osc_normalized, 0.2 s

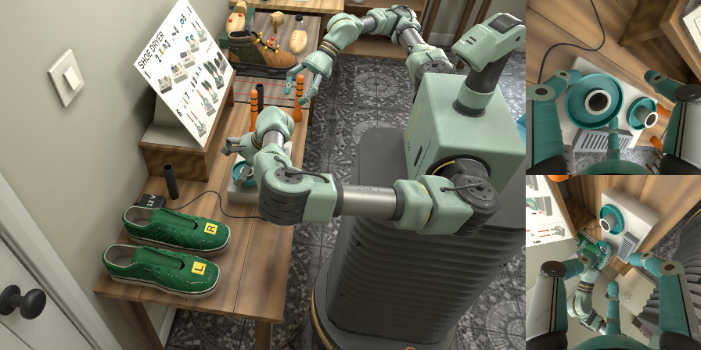R 414 -246 218, 46 58 -67, -89 29 -36, 52, tips 0 -34 147, 30 17 146, -29 17 147. L 554 -32 115, 43 -23 -87, 78 -40 49, 99, tips 0 57 147, 50 -29 147, -51 -29 147. Base. Camera 369 772 951, 10 -67 -73, -99 -15 1

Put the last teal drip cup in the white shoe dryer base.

[0.000, 0.000, 0.000, 0.000, 0.000, 0.000, 0.26, 0.000, 0.000, 0.000, 0.000, 0.000, 0.000, 0.000, 0.000, 0.000, -0.003, -0.001, -0.075, 0.000, 0.000, 0.000, -0.19, 0.000, 0.000, 0.000, -0.008, 0.002, 0.000, 0.000, 0.000, 0.000, 0.000, 0.000, 0.000]
